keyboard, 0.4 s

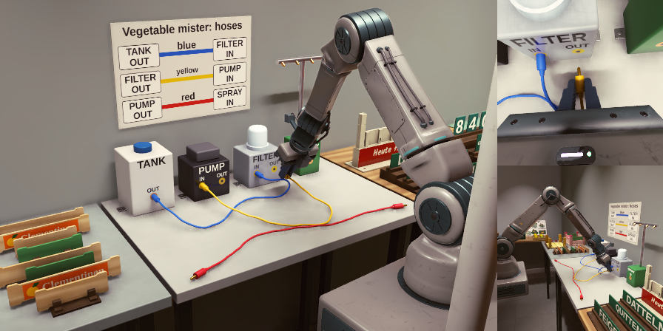R 116 586 1415, -26 86 43, 85 -1 53, 14. Camera 1490, 1 37 93, 100 -1 0

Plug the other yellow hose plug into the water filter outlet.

> a6 r2 w10 x13
